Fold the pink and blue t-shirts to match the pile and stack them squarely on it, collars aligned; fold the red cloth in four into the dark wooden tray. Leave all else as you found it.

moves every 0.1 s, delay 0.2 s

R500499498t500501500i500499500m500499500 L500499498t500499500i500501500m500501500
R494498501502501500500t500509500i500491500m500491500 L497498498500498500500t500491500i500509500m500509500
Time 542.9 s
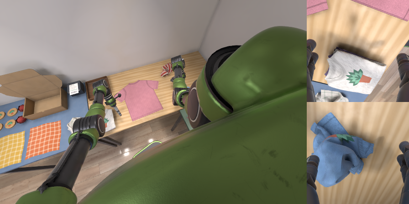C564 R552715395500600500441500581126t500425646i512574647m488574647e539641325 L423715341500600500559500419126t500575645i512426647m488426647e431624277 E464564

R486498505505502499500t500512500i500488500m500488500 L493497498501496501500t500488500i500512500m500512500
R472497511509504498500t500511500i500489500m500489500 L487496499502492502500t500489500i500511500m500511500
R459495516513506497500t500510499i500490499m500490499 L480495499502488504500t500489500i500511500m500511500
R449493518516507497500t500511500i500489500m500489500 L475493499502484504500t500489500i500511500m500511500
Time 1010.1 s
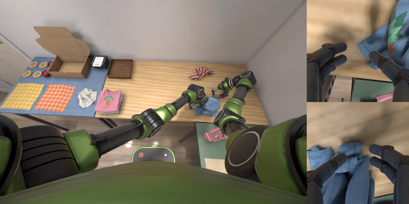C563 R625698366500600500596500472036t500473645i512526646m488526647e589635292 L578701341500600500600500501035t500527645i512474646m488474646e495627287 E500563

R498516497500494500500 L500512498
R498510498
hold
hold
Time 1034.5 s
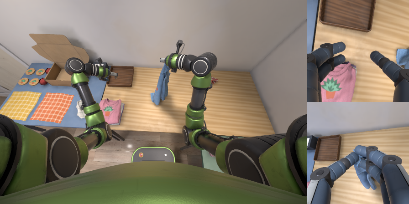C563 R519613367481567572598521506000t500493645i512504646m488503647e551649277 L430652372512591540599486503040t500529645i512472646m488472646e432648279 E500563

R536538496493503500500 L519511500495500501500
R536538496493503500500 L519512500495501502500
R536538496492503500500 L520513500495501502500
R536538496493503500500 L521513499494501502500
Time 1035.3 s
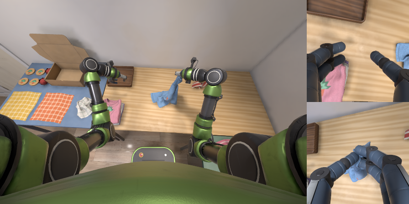C563 R542639366485577562598521498000t500493645i512504646m488503647e557653263 L442661372510595529599489502040t500529645i512472646m488472646e436648280 E500563

R536537494493502500500 L525515500495501502500
R537537493493502500500 L526516500495501502500
R537536493493502500500 L527517499495502502500
R537536492493502501500 L528518499495502502500
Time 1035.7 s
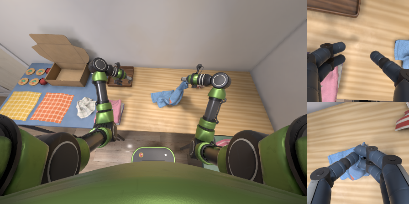C563 R553651364486582556597521494000t500493645i512504646m488502647e559654260 L450666372508597523600492502040t500529645i512472646m488472646e439648280 E500563

R536535492493502501500 L528517499495502501500
R532530493494502500500 L525515499495501501500
R525523494495501500500 L520512499496501501500
R515514496 L513507499
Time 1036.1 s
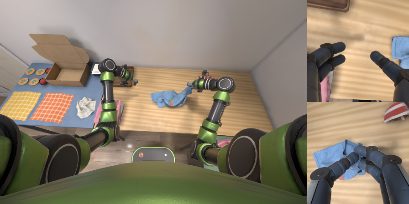C563 R565663362486586550597522490000t500493645i512504647m488502647e560654259 L459671372506598517600494500040t500529645i512472646m488472646e442648281 E500563

hold
R502502498
hold
L499500499
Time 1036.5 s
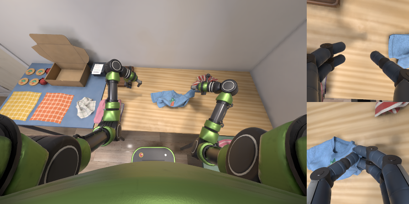C563 R571670361486588546597522488000t500493645i512504647m488502647e561653260 L464675372505599513600495500040t500529645i512472646m488472646e444647282 E500563

hold
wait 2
R498499500 L499500499
L498500499
hold
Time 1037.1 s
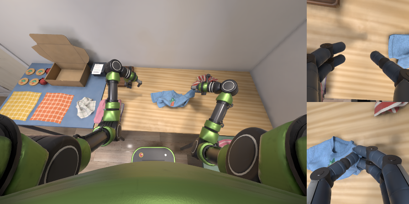C563 R572670361486588546597521488000t500493645i512504647m488502647e561654260 L464675372505599514600495500040t500529645i512472646m488472646e444647282 E500563

R499499499
hold
hold
L506502499500499500500
L513505499499497500500
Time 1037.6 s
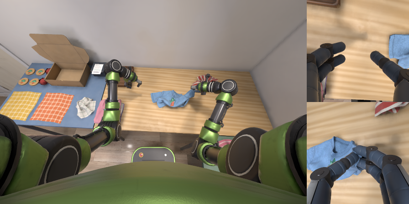C563 R571670361486588546597521488000t500493645i512504647m488502647e561653260 L463675372505599514600495500040t500529645i512472646m488472646e444647282 E500563

L523511499498496501500
L529516499497494501500
L533520499496494501500
L534522499496493501500
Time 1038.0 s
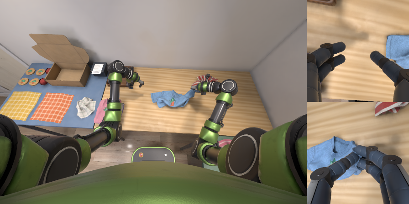C563 R571670361486588546597521488000t500493645i512504647m488502647e561654260 L468677372504599512600495503040t500529645i512472646m488472646e445647282 E500563

L533523498497493500500
L532524498497493500500
L530525498497493500500
L529526498496493501500
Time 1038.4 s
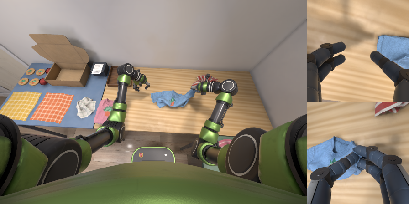C563 R571670361486588546597521488000t500493645i512504647m488502647e561654260 L478685372502600508599497510040t500529645i512472646m488472646e448647282 E500563

L529528498496493501500
L528530498496494501500
L522533498496495501500
L516534498497496501500
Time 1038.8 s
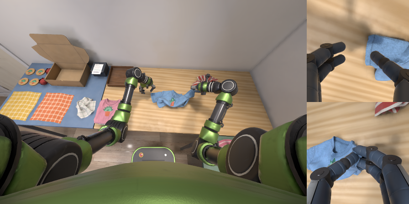C563 R571670361486588546597521488000t500493645i512504647m488502647e561654260 L488693372501600503598499518040t500529645i512472646m488472646e451647282 E500563

L510530498
L505525498500498500500
L501515499
L500508499
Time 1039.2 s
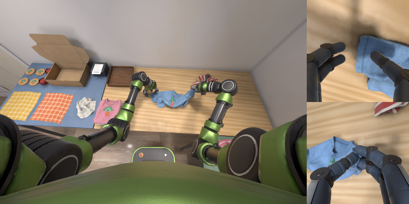C563 R571670361486588546597521488000t500493645i512504647m488502647e561654260 L493704371499600500597501522040t500529645i512472646m488472646e454646284 E500563

hold
hold
hold
hold
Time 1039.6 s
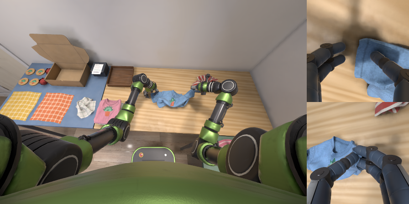C563 R571670361486588546597521488000t500493645i512504647m488502647e561654260 L494707371500600500597500523040t500529645i512472646m488472646e454646284 E500563

L499500499
L499501499
L499503499
L499503499
L500503499
L500503499
L500503499
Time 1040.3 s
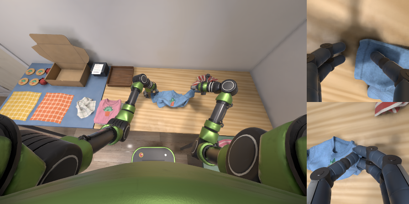C563 R571670361486588546597521488000t500493645i512504647m488502647e561654260 L494708371500600500597500523040t500529645i512472646m488472646e454646284 E500563

L499503499
hold
hold
hold
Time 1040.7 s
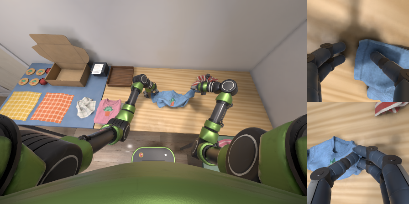C563 R571670361486588546597521488000t500493645i512504647m488502647e561654260 L494709372500600500597500523039t500529645i512472646m488472646e454646284 E500563

Lt500501501
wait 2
L499502499t500496500i500504500m500505500
Lt500495500
L500502499i500504500
Lt500495500i500504500m500504500
L500502498t500496500i500504500m500504500
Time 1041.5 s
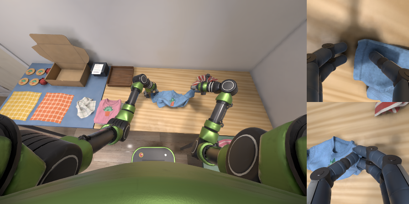C563 R571670361486588546597521488000t500493645i512504647m488502647e561654260 L494708372501600501597499523033t500526645i512475646m488476646e454646284 E500563

L500502498t500496500i500504500m500504500
Lt500496500i500504500m500504500
L500502498t500496500i500504500m500504500
L500502499t500496500i500504500m500504500
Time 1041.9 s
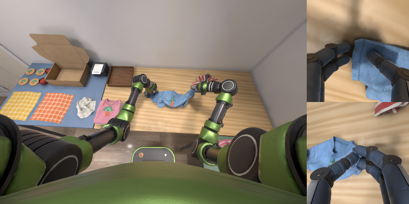C563 R571670361486588546597521488000t500493645i512504647m488502647e561654260 L494708372500600501597499523025t500522645i512479646m488480646e454646284 E500563

L501502499t500496500i500504500m500504500
Li500504500m500504500
Lt500497500i500504500m500504500
L500502498t500497501i500504500m500504500
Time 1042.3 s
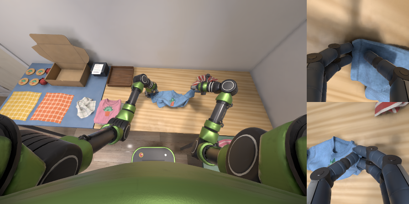C563 R571670361486588546597521488000t500493645i512504647m488502647e561654260 L495708372500600501597500523016t500517645i512483646m488484646e454646284 E500563

Lt500497501i500504500m500504500
Lt500497501i500504500m500504500
L499503498t500496500i500504500m500505500
Lt500495500i500505500m500505500
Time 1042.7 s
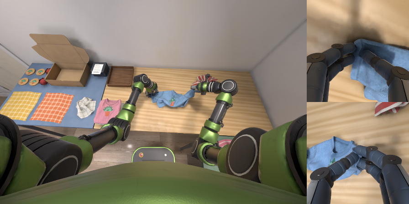C563 R571670361486588546597521488000t500493645i512504647m488502647e561654260 L495708372500600501597500523009t500514645i512488646m488488646e455646284 E500563

Lt500495500i500505500m500505500
Lt500496500i500505500m500505500
Lt500501500i500505500m500505500
Lt500501500i500506500m500506500
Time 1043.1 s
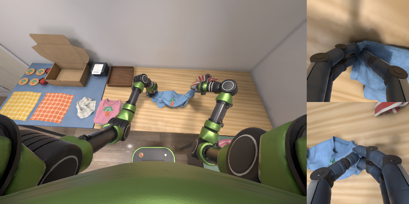C563 R571670361486588546597521488000t500493645i512504647m488502647e561654260 L495708372500600501597500523000t500510645i512492647m488493647e455646285 E500563

Li500506499
Lt500494498i500505497m500505497
Lt500482492i500513493m500513493
Lt500473484i500521487m500521487
Lt500471482i500523486m500523486
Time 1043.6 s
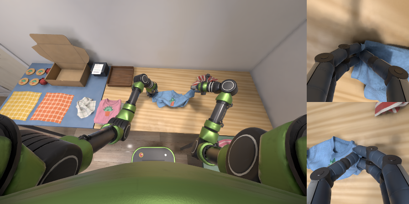C563 R571670361486588546597521488000t500493645i512504647m488502647e561654260 L495708372500600501597500523000t500511645i512496647m488497647e455646285 E500563

Lt500472483i500522487
Lm500522487
hold
L498501498
R499498500501500500500 L497495498501501500500
R498496502 L495488498503501500500
R497493505502499500500 L493476499505502499500
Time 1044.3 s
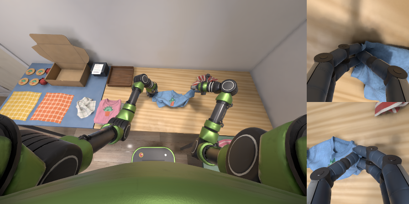C563 R571670361486588546597521488000t500493645i512504647m488502647e561654260 L495709372500600500597500523000t500508644i512497646m488498646e455646285 E500563

R495491507502499500500 L490466500508503499500
R494489508503499500500 L488460501509503498500
R493487509 L487459501509503498500
R493485510503499499500 L487458502509503498500
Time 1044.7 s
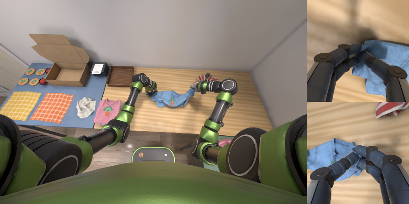C563 R571668362486587547597522489000t500493645i512504647m488502647e561653260 L494703372501600505598498521000t500508644i512497646m488498646e454647282 E500563

R493484511503499499500 L487459503510503499500
R492484511504499499500 L487459504510503499500
R491482512504499500500 L486459505510503499500
R489480512504499500500 L485459506510502499500
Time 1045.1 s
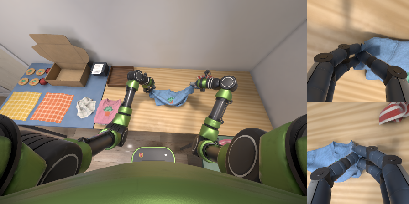C563 R569664366486586550597521491000t500493645i512504647m488502647e562653263 L490690373503599516598494518000t500508644i512497646m488498646e451649278 E500563

R489478513504499499500 L484460507510502499500
R488477514504499499500 L484460509510502499500
R487476515505498499500 L483460510510502499500
R487475515505498499500 L484460510510502498500
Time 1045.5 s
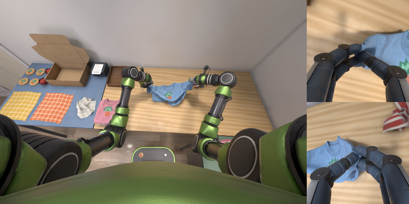C563 R566658370486584553597521493000t500493645i512504647m488502647e562652266 L485677375505596527599491514000t500508644i512496646m488498646e450649276 E500563

R487474515505499499500 L483461511510502498500t500474484
R487473515504499499500 L484461511510502499500
R488473515504499499500 L484461512510502499500
R488472516504498499500 L485460512510502499500
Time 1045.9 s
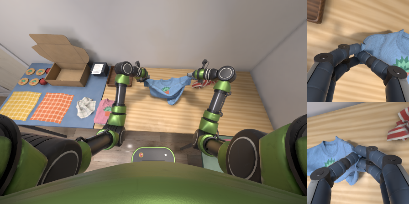C563 R562650375486581557598520495000t500493645i512504646m488502647e563651271 L480664379507593537599488511000t500508644i512497646m488498646e448649278 E500563

R489472516505499500500 L486461512510502499500
R490472517505499500500 L486460512509502499500
R490472516505499499500 L487461512509502499500
R490471517504499499500 L487460513509502500500
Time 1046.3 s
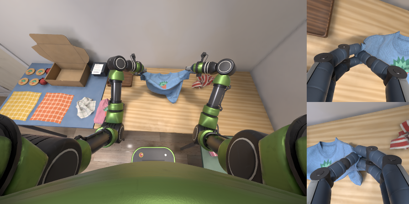C563 R558642381486579560598520498000t500493645i512504646m488502647e563649277 L476651383509588547599486507000t500508644i512497646m488498646e447648281 E500563

R490471517504499499500 L488461514509502500500
R491470517504498499500 L488461514509502500500
R491469517505498499500 L488461515508501500500
R492469517505499499500 L488461515508501500500
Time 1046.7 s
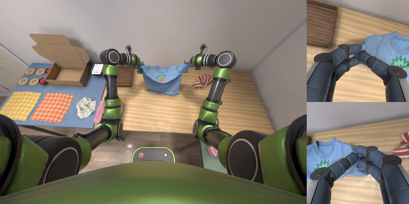C563 R555633387486576564598519499000t500493645i512504646m488502647e564646284 L472639388511583555599485503000t500508644i512497646m488498646e445645286 E500563

R491468518505499499500 L489461515509502500500
R492467519504499499500 L489461516509502499500
R492468518504499499500 L489462516509502499500
R494472516504499499500 L491467514507501499500
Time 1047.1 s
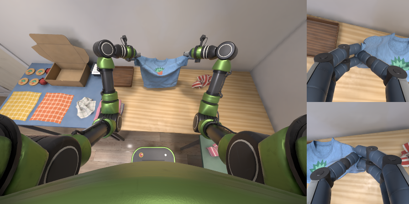C563 R552623392486573567598518502000t500493645i512504646m488502647e564642291 L468626393512577562599485500000t500508644i512497646m488498646e444642292 E500563

R495477512 L493474511506501500500
R497485507 L496483506
R498492502
hold
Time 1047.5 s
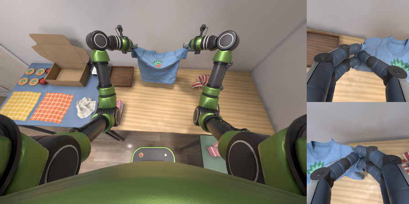C563 R550614398486570570599517504000t500493645i512504646m488502647e564638298 L465615398513572568599484497000t500508644i512497646m488498646e442638298 E500563

hold
hold
R500499499
hold
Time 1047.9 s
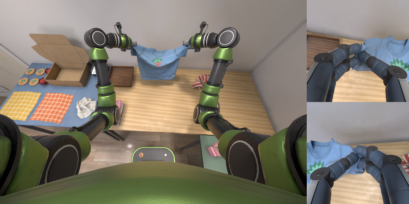C563 R550612399486570570599516504000t500493645i512504646m488502647e564637300 L465613399514571569599484497000t500508644i512497646m488498646e442637299 E500563

hold
hold
hold
hold
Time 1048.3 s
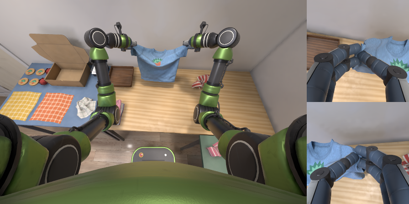C563 R550612399485570570599516504000t500493645i512504646m488502647e564637300 L465613399514571569599484497000t500508644i512497646m488498646e442637299 E500563

hold
hold
hold
hold
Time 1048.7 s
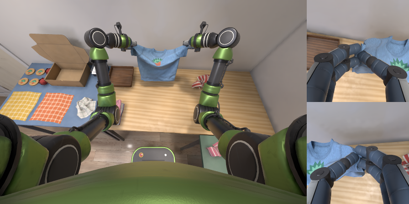C563 R550612399485570570599516504000t500493645i512504646m488502647e564637300 L465613399514571569599484497000t500508644i512497646m488498646e442637299 E500563

R500499501 L499499501
R501499505 L498499505501500500500
R503499510501500499500 L496498509
R504499514 L495498513
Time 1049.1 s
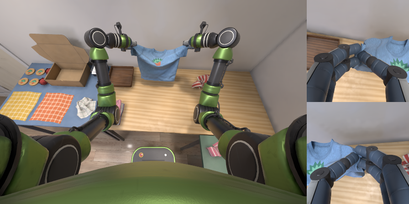C563 R550612399485570570599516504000t500493645i512504646m488502647e564637300 L465613399514571569599484497000t500508644i512497646m488498646e442637299 E500563

R505499516 L495497515502500500500
R505499516501500500500 L495497515
R504500514 L495497513502499500500
R503499510 L496498510
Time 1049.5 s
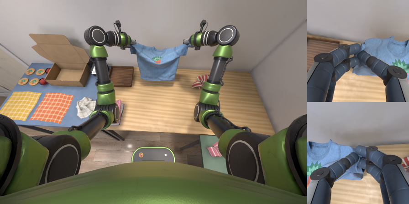C563 R551612404486570570599516504000t500493645i512504646m488502647e565635302 L463613403514570570599484496000t500508644i512497646m488498646e441636302 E500563

R502499506501500500500
L498499502
hold
hold
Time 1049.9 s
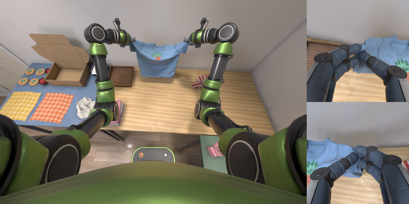C563 R552612408486569571599516504000t500493645i512504646m488502647e565633304 L462613407513569571599484497000t500508644i512497646m488498646e441634303 E500563

hold
hold
hold
hold
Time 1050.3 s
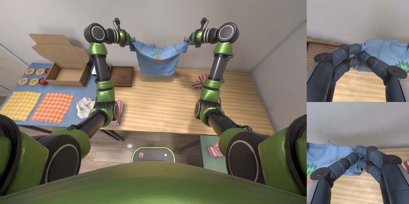C563 R552612408486569571599516504000t500493645i512504646m488502647e566633304 L462612408513569571599484497000t500508644i512497646m488498646e441634304 E500563

L500499498
hold
hold
hold
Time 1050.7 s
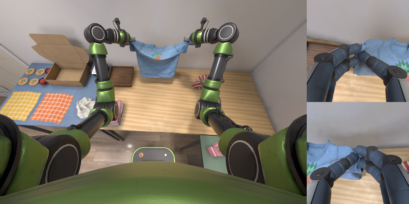C563 R552613408486569571599516504000t500493645i512504646m488502647e566633304 L462612408513569571599484497000t500508644i512497646m488498646e441634304 E500563

hold
R500505492499500500500 L500505493499500500500
R501512485498500500500 L499512485498501499500
R502523474496500500500 L498523474496501499500
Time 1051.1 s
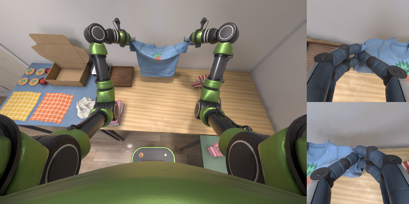C563 R552613408486569571599516504000t500493645i512504646m488502647e566633304 L462612407513569571599484497000t500508644i512497646m488498646e441634303 E500563

R503530466495500500500 L496530466495501499500
R503536461494499500500 L496536461494500500500
R503539459493499500500 L497539460494500500500
R503540460493500500500 L498540460493500500500
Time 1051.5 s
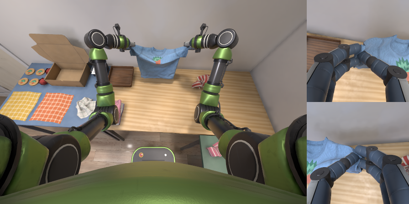C563 R553619402486571569599516504000t500493645i512504646m488502647e565637299 L461618401514571569599484497000t500508644i512497646m488498646e440638298 E500563

R503541460493500500500 L498541460493500500500
R502541460493500500500 L498540460492500500500
R502541460492500500500 L498541460492500500500
R502540460492500499500 L498540459493500500500
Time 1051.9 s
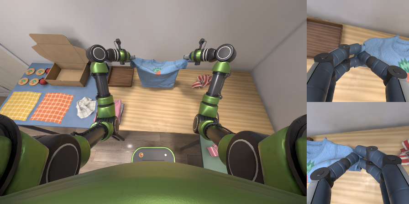C563 R554632389486576563599516503000t500493645i512504646m488502647e564644287 L461631389514576564599483498000t500508644i512497646m488498646e441645286 E500563

R502541460492500499500 L498541459493500500500
R501540460492500500500 L498541460492500500500
R501541460492501500500 L498540460491499500500
R501540460490503500500 L498540460490497500500
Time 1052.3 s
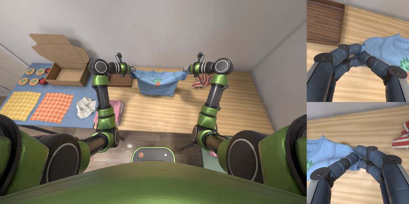C563 R555645377486581557599516502000t500493645i512504646m488502647e562650275 L460645376514581557599483499000t500508644i512497646m488498646e441651272 E500563

R502540459489505500500 L498540459489495500500
R502539459488506500500 L499540459488494500500
R502539459487506500500 L499540459487494500500
R502540459487506500500 L499539459487494500500
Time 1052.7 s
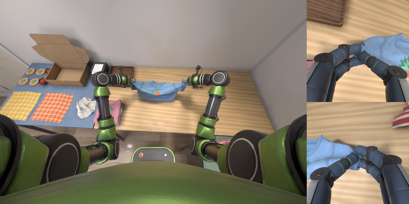C563 R555658364487586549599516498000t500493645i512504647m488502647e559653263 L460658364513586549598483504000t500508644i512497646m488498646e443654260 E500563

R501540460487506501500 L498539460487494499500
R501540460487507500500 L498539460487494500500
R501539460487507500500 L498540460487493500500
R502540460486508499500 L498541460486492501500
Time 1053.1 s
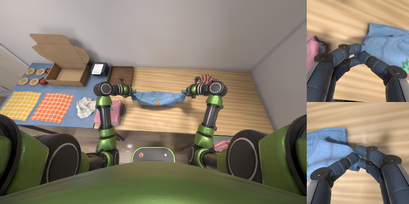C563 R556671351490592537598515489000t500493645i512504647m488502646e556655252 L459671351510592537598484513000t500508644i512497646m488499646e444655248 E500563

R502540461485510499500 L499541460485490501500
R502541461484511498500 L498541461484489501500
R501540463484511498500 L499540463484489502500
R501535468486509498500 L499534468486491502500
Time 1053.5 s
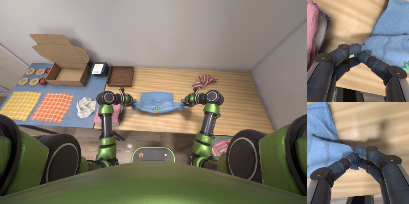C563 R557685339493597524597513478000t500493645i512504647m488502646e553655242 L459684338507597524596487523000t500508644i512497646m488499646e445654237 E500563

R501527475489507499500 L499527475489493501500
R501517484493505499500 L499517484
hold
L500503496499499500500
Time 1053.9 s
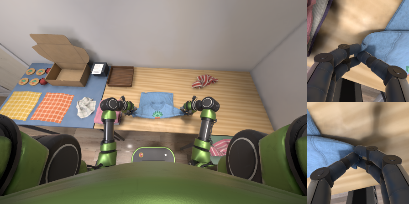C563 R557697328496600508594506466000t500493645i512504647m488502646e551654235 L458696327504600508593493535000t500508644i512497646m488499646e445654231 E500563

L500500498
hold
R500499499
hold
